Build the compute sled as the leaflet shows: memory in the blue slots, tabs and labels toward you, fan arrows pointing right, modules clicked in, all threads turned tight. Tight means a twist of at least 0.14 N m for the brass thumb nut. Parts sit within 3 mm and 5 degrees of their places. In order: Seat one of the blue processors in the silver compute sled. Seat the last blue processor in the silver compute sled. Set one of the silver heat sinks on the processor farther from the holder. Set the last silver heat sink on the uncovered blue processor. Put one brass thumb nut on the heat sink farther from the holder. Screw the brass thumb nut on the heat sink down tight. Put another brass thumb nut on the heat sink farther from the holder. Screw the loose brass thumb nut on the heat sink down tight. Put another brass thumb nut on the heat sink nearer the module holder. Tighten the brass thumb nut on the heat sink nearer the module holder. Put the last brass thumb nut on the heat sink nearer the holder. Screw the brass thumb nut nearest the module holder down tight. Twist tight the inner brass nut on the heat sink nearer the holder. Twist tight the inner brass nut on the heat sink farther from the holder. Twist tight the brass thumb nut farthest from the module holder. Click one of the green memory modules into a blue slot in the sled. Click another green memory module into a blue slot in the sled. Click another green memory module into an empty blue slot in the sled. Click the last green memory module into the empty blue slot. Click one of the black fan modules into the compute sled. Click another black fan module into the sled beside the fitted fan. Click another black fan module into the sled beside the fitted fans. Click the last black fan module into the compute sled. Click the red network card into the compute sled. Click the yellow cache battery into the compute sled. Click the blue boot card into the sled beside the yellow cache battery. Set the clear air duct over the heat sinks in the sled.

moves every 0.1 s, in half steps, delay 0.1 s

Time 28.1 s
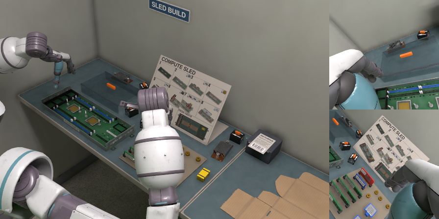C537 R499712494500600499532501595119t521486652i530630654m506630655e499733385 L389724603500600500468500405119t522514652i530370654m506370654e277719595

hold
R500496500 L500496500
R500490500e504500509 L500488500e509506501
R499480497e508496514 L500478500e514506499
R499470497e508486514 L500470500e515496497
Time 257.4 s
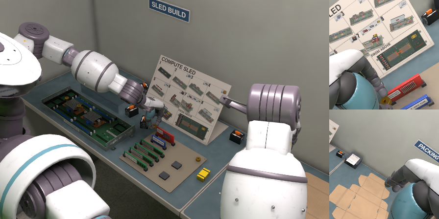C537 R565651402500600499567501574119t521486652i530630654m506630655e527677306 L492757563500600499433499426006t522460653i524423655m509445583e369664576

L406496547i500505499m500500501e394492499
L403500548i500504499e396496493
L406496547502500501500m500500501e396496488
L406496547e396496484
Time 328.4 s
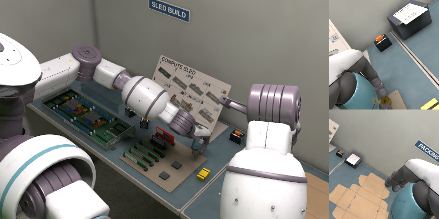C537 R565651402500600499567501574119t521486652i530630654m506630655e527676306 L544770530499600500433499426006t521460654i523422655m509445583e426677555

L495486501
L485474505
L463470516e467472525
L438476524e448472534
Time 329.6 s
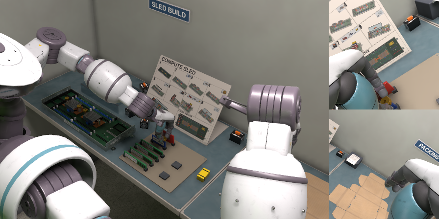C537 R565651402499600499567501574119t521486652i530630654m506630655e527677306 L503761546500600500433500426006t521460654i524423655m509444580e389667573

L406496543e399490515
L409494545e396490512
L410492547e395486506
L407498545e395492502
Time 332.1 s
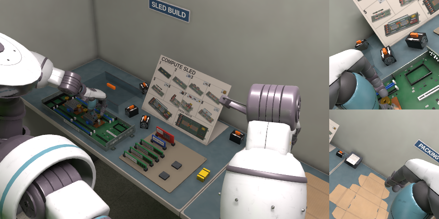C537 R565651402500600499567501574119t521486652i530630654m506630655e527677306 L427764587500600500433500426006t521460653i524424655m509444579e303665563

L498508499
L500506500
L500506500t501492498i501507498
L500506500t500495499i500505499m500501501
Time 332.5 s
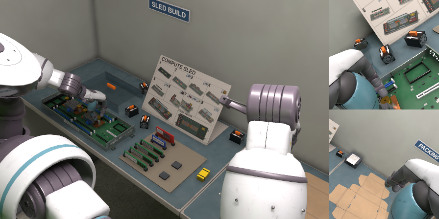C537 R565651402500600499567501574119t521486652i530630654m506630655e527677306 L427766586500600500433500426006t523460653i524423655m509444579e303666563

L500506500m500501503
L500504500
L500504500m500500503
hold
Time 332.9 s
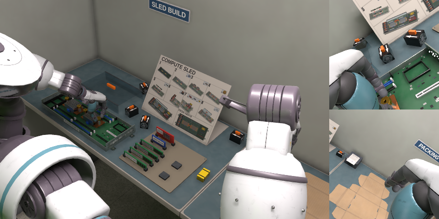C537 R565651402500600499567501574119t521486652i530630654m506630655e527677306 L427767586499600500433500426006t522461653i523423655m509445581e304666563

hold
Lt501491498i501509498
Lt500501500i500499500m500500502
Lt500505500i500495500m500500503
Lm500500504
Lm500500503
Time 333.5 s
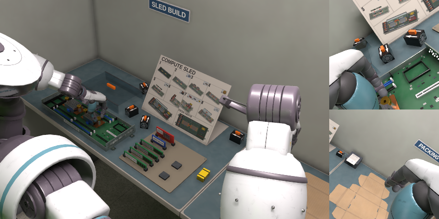C537 R565651402500600499567501574119t521486652i530630654m506630655e527677306 L427767586500600500433500426009t522462654i523421655m509445585e304666563

Lm500500503
hold
Lt500497500i500503500m500500502
Lt501492499i501508499
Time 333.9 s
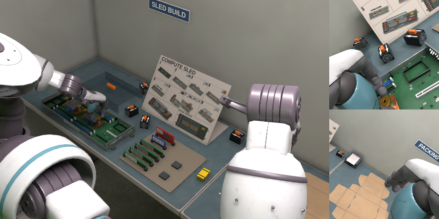C537 R565651402500600499567501574119t521486652i530630654m506630655e527677306 L427767586500600500433500426013t522465653i523418655m509445589e304666563

Lt501487498i501513498
Lt499487497i502513497m500500501
Lt498489497
Lt497489497i503511497
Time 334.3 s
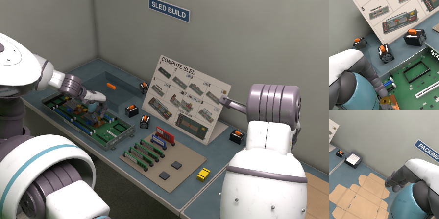C537 R565651402500600499567501574119t521486652i530630654m506630655e527677306 L427767586500600500433500426005t522460653i524423655m509445590e304666563

Lt497488498i504511497
Lt497487498i505512497m500499501
Lt497486498i505512497
Lt498486498i504513497
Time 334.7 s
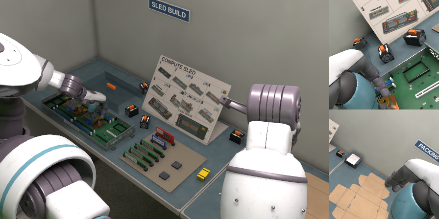C537 R565651402500600499567501574119t521486652i530630654m506630655e527677306 L427767586500600500433500426003t516458654i529425655m509445591e304666563

Lt499485498i503513497
Li501512497
Lt496497500i503501500
Lt496500500i504498500
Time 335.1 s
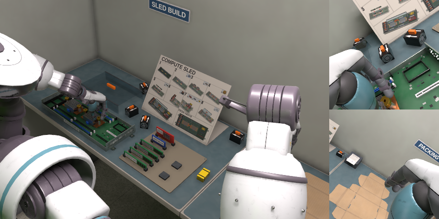C537 R565651402500600499567501574119t521486652i530630654m506630655e527677306 L427767586499600500433500426000t509454654i536430655m509444591e304666563

Lt495502500i505497500
Lt498503499i502496500
Lt504506499i496493500
Lt511509500i489491500
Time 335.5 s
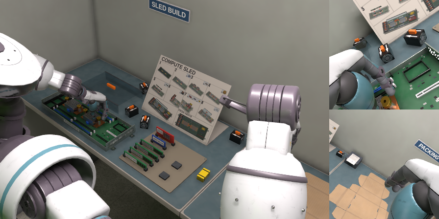C537 R565651402500600499567501574119t521486652i530630654m506630655e527677306 L427767586499600500433500426000t505456654i540427655m509444591e304666563

Lt515509500i486493500
Lt513504500i489497500
Lt507496499i494504499
Lt504489498i499511498
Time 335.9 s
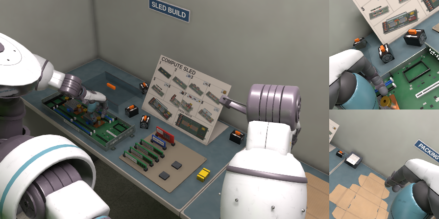C537 R565651402500600499567501574119t521486652i530630654m506630655e527677306 L427767586500600500433500426011t521463653i524420655m509444591e304666563

Lt502486498i501514498
Lt499489498i502511498
Lt498489497
Lt497489497i504511497
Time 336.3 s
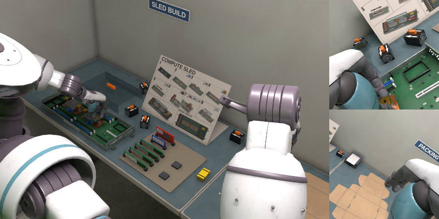C537 R565651402500600499567501574119t521486652i530630654m506630655e527677306 L427767586500600500433500426005t521460653i524424655m509444591e304666563

Lt496488497i504511497
Lt496487498i505512497
Lt497486498i505512497
Lt498485498i504513497
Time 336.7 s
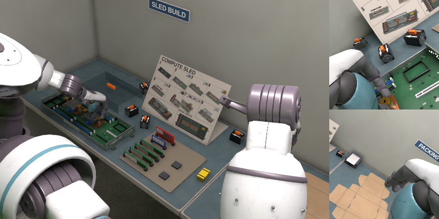C537 R565651402500600499567501574119t521486652i530630654m506630655e527677306 L427767586500600500433500426003t515459654i530426655m509444591e304666563

Lt500485498i502513497
Lt502485498
Lt496498500i503500500
Lt495501500i505496500
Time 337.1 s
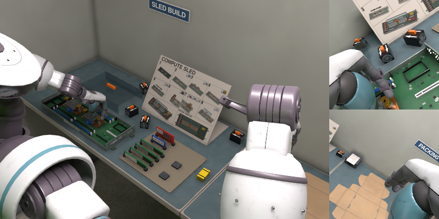C537 R565651402500600499567501574119t521486652i530630654m506630655e527677306 L427767586500600500433500426000t509454654i536431655m509444591e304666563

Lt496502500i504495500
Lt501505499i499493500
Lt509508499i492492500
L500500500t515509499i487492500
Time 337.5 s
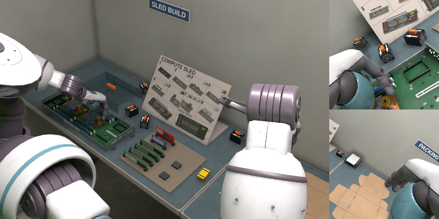C537 R565651402500600499567501574119t521486652i530630654m506630655e527677306 L427767586499600500433500426002t506457654i538425655m509444591e304666563

Lt514507500i487495500
Lt509500500i492501500
Lt504492499i497509499
Lt502486498i500514498
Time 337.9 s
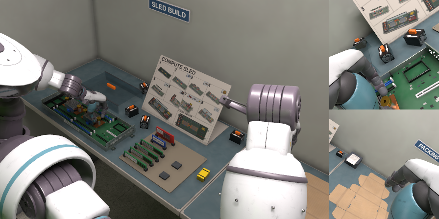C537 R565651402500600499567501574119t521486652i530630654m506630655e527677306 L427767586500600500433500426011t522463653i524420655m509444591e304666563

Lt499487497i502512497
Lt498488497i502511497
Lt497488497i503511497
Lt498488497i504511497
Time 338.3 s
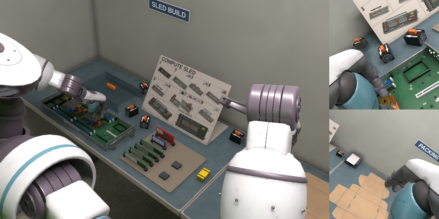C537 R565651402500600499567501574119t521486652i530630654m506630655e527677306 L427767586500600500433500426006t520460653i525424655m509444591e304666563

Lt498487498i505512497
Lt498486498i505512497
Lt498485498i504512497
Lt499485498i502512497
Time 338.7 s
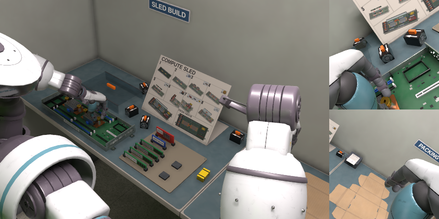C537 R565651402500600499567501574119t521486652i530630654m506630655e527677306 L427767586500600500433500426002t513458654i532427655m509444591e304666563

Lt501486498i501512497
Lt497497500i503501500
Lt495500500i504498500
Lt495502500i504496500
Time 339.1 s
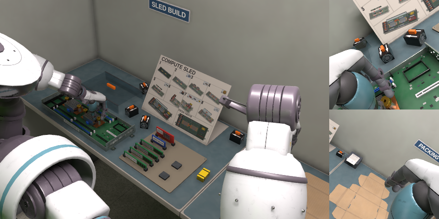C537 R565651402500600499567501574119t521486652i530630654m506630655e527677306 L427767586499600500433500426000t507454654i537430655m509444591e304666563

Lt499504499i502495500
Lt506507499i495493500
Lt513509500i489492500
Lt515508500i486493500
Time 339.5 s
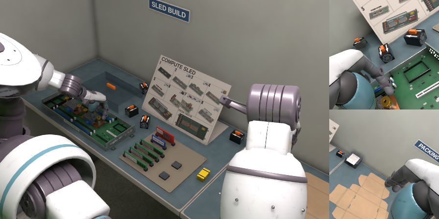C537 R565651402500600499567501574119t521486652i530630654m506630655e527677306 L427767586500600500433500426005t509459653i536423655m509444591e304666563

Lt511503500i490498500
Lt506495499i495506499
Lt503488498i499512498
Lt502486497i501513497
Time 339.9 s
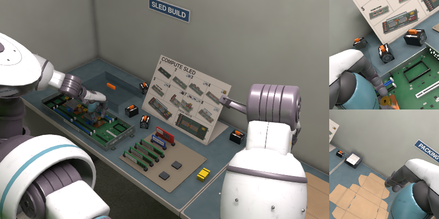C537 R565651402500600499567501574119t521486652i530630654m506630655e527677306 L427767586500600500433500426008t522462653i524422655m509444591e304666563

Lt499489498i502511498
L500500500t498489497
Lt497488497i504511497
Lt496487497i505511496
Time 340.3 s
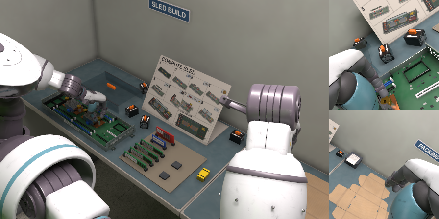C537 R565651402500600499567501574119t521486652i530630654m506630655e527677306 L427767586500600500433500426005t520460653i525424655m509444591e304666563

Lt496486498i505512497
Lt497485498i504512497
Lt498485498i503513497
Lt500485498i502513497
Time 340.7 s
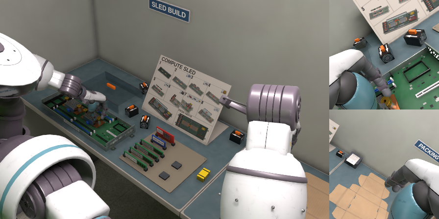C537 R565651402500600499567501574119t521486652i530630654m506630655e527677306 L427767586500600500433500426000t511457654i533428655m509444591e304666563

hold
Lt496498500i503500500
Lt495501500i505497500
Lt497502499i504495500
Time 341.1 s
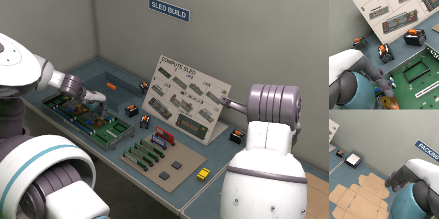C537 R565651402500600499567501574119t521486652i530630654m506630655e527677306 L427767586499600500433500426000t506455654i538429655m509444591e304666563

Lt503506499i498493500
Lt510509500i490491500
Lt515509500i486492500
Lt513505500i488496500
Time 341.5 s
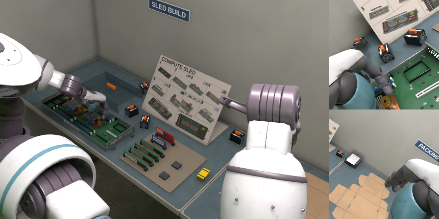C537 R565651402500600499567501574119t521486652i530630654m506630655e527677306 L427767586500600500433500426010t514463654i531420655m509444591e304666563

Lt508498499i493503499
Lt504491498i498510498
Lt502487498i501514498
Lt499488498i502512498
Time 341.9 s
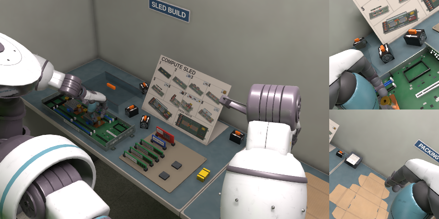C537 R565651402500600499567501574119t521486652i530630654m506630655e527677306 L427767586500600500433500426007t522461653i524423655m509444591e304666563

Lt498488498
Lt497488497i503511497
Lt496487497i504512497
Lt496486497i505512496
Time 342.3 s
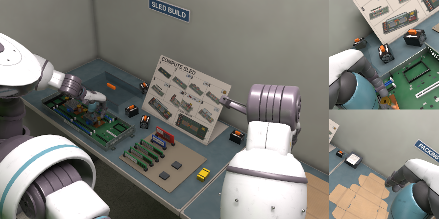C537 R565651402500600499567501574119t521486652i530630654m506630655e527677306 L427767586500600500433500426006t519460654i526424655m509444591e304666563

Lt497485497i505513496
Lt499485498i504513497
Lt500485498i502512497
Li501512497
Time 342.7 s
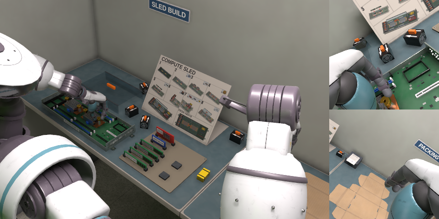C537 R565651402500600499567501574119t521486652i530630654m506630655e527677306 L427767586500600500433500426000t510455654i535429655m509444591e304666563

Lt497498500i503500500
Lt496501500i505497500
Lt496503500i504496500
Lt500505500i500494500
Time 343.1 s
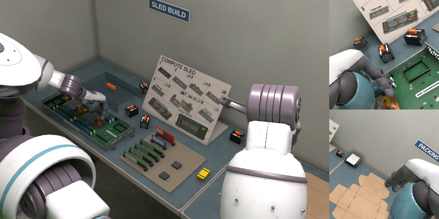C537 R565651402500600499567501574119t521486652i530630654m506630655e527677306 L427767586499600500433500426000t505455653i540428655m509444591e304666563

Lt507508500i493492500
Lt513509500i487492500
Lt514507500i486494500
Lt510501500i491500500
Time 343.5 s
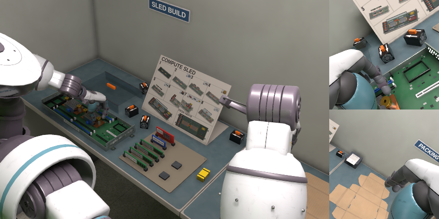C537 R565651402500600499567501574119t521486652i530630654m506630655e527677306 L427767586500600500433500426010t515463654i530420655m509444591e304666563

Lt506493499i497507499
Lt503487498i501513498
Lt499488497i501513497
Li501511498
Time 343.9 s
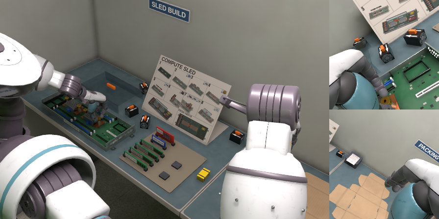C537 R565651402500600499567501574119t521486652i530630654m506630655e527677306 L427767586500600500433500426005t522460653i524424655m509444591e304666563

Lt498489497i503510497
Lt497488497i504511497
Lt496487498i505511497
Lt497486498i505512497
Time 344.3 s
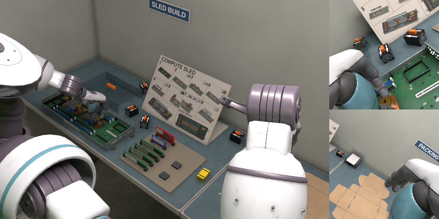C537 R565651402500600499567501574119t521486652i530630654m506630655e527677306 L427767586500600500433500426005t518460653i527425655m509444591e304666563

Lt497485498i504512497
Lt498485498i503513497
Lt500485498i501513497
Lt496496499i503502500
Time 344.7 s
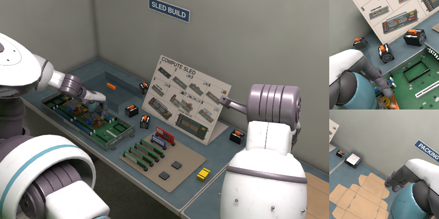C537 R565651402500600499567501574119t521486652i530630654m506630655e527677306 L427767586500600500433500426000t510456654i535429655m509444591e304666563

Lt496499499i504499500
Lt495501499i505497500
Lt498502500i503496500
L500502500t504506500i496493500
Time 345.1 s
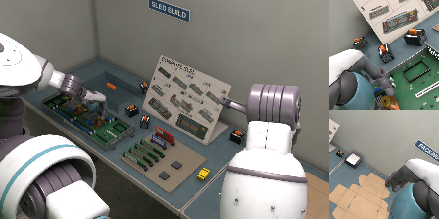C537 R565651402500600499567501574119t521486652i530630654m506630655e527677306 L427767586499600500433500426000t505456653i540428655m509444591e304666563

Lt511509500i489491500
Lt515508500i485492500
Lt512504500i489497500
Lt507497499i494504499
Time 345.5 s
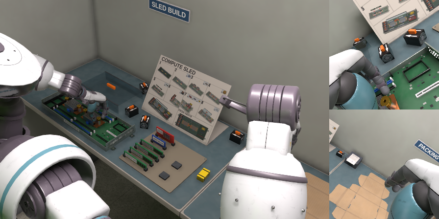C537 R565651402500600499567501574119t521486652i530630654m506630655e527677306 L427768586500600500433500426013t520464654i525418655m509444591e304666563

Lt503489498i499511498
Lt502486498i501514498
Lt499488498i502512498
Lt498489497i503511497
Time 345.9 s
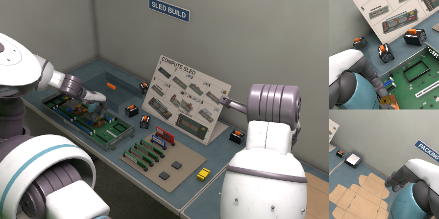C537 R565651402500600499567501574119t521486652i530630654m506630655e527677306 L427768586500600500433500426006t522460654i524423655m509444591e304666563

Lt497488497i504512497
Lt497487497i505512496
Lt497487498i504512497
Lt498486498i504512497
